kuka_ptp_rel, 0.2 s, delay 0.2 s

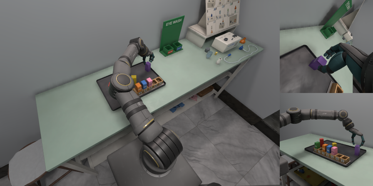R joints -11 75 -76 61 47 55 42, 582 -294 85, 1 -1 -100, 16 -99 1, 36, tips 13 15 104, 17 63 105, 3 63 105. Torso joints 503. Base. Camera 4 120 666, 51 -31 -80, -52 -86 0

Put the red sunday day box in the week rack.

PTP_REL {A1 -4.56, A2 -9.05, A3 5.47, A4 10.87, A5 3.20, A6 -9.45, A7 -19.23}
GRIP(36.5)
